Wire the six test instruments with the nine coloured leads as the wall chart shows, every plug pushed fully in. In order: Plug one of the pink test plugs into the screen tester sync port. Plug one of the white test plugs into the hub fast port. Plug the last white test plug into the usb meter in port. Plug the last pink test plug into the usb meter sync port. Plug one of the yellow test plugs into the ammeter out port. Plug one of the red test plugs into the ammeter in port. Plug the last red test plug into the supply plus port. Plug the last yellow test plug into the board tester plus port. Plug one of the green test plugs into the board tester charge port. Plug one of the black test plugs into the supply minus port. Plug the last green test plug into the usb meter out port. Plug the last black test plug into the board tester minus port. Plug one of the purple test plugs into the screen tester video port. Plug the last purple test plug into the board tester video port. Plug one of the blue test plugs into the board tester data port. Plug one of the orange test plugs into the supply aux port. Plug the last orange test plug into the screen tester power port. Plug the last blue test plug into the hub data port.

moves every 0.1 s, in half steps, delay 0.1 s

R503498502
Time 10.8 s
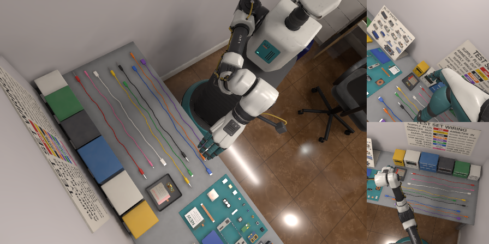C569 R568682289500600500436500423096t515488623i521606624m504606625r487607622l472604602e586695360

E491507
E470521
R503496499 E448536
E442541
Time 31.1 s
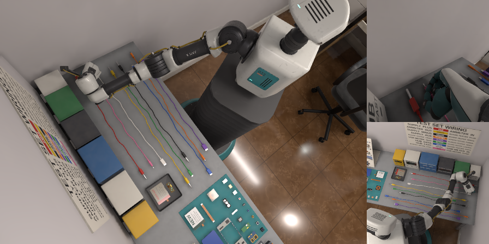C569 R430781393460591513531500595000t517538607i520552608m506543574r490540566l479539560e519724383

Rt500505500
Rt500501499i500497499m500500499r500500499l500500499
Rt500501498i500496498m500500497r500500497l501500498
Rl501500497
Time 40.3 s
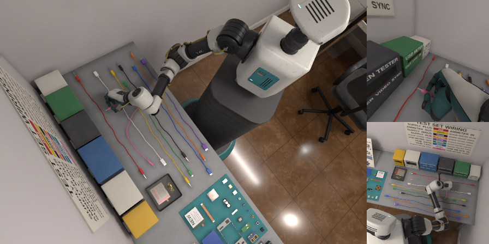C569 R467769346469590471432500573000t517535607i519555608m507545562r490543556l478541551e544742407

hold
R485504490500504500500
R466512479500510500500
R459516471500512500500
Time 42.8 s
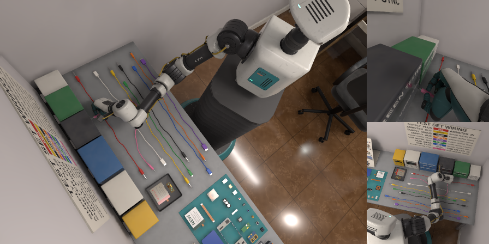C569 R452774337467591474438500578000t518535607i519555608m507545562r490543556l478541551e540743387

R493488492t501510495
R495490488i502491495
R495492484t502512494i501488493
R496492482t503513492i501486491
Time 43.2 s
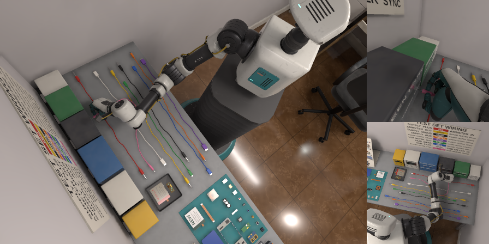C569 R451773336467591474438500579000t517536606i520555609m507545563r490543556l478541551e539742385

R493492487t504515491i502485490
R489492494t504517490i502483488m500500499
R492492494t504518489i504481487
R497494489
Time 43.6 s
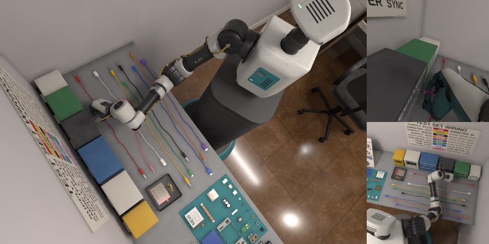C569 R450772334467591474438500578000t517536606i518555609m507545563r490543556l478541551e539742383

R496498491t503519489i504481486
R492498494
R492498494
R494498490
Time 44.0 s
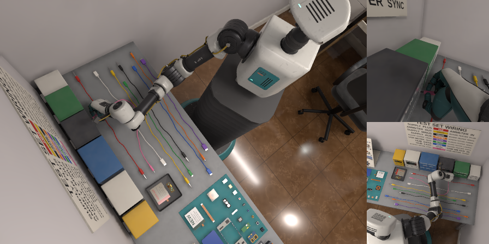C569 R450772334467591474438500578000t516536606i519555609m507545562r490543556l478541551e539742382

hold
R494498490
hold
hold
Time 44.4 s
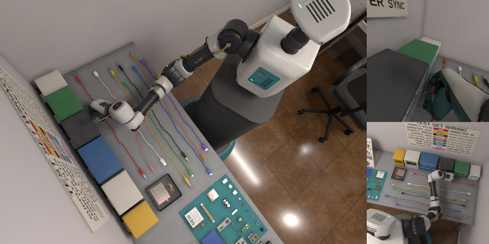C569 R449772334467591474438500578000t515537606i519556610m507545562r490543556l478541551e538741382

hold
hold
hold
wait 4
R500496496
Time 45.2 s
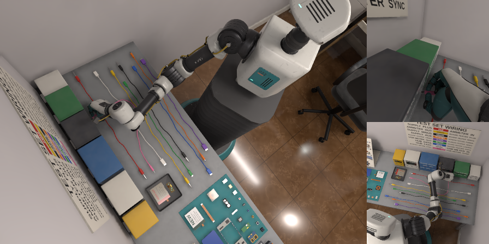C569 R449772334467591474438500578000t515537606i519555610m507545562r490543556l478541551e538741382

R504494497
R504494497
hold
R500492496
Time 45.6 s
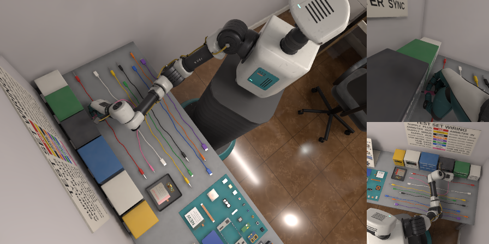C569 R450772334467591474438500578000t515537606i519556610m507545562r490543556l478541551e539742382

R499492493
R499494493
R500496491
R497496494
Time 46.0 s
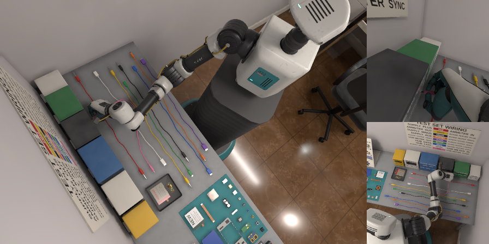C569 R450772334467591474438500578000t515537606i519556610m507545562r490543556l478541551e539742382

R495496497
R496492495
R499492493
R501494489i504480485
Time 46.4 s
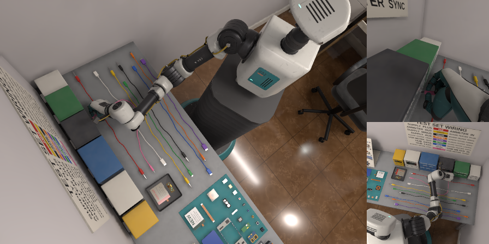C569 R449772334467591474438500578000t515537606i519556610m507545562r490543556l478541551e538741382

R501498489
R497498494
R495496497
hold
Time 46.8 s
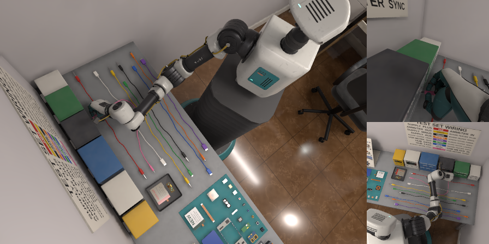C569 R449772334467591474438500579000t515537606i518556610m507545562r490543556l478541551e539742382

R497498494
R498498492
hold
hold
R500496496t505517490i504482486m500500501
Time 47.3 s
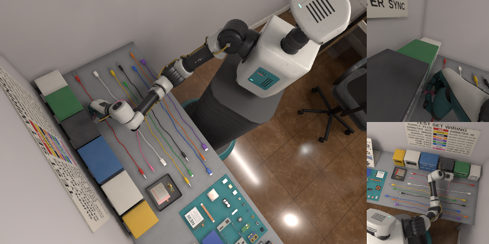C569 R449772334467591474438500578000t515537606i518556610m507545562r490543556l478541551e538741382

R503496499t504508495i502491492m500499505r500500503l501498502
R503496499t503498500i500502496m500497508r501496506l501498505
Rt502494502i499506498m500499507r500497509l501498508
R503494499t502494502i500506499r500498508
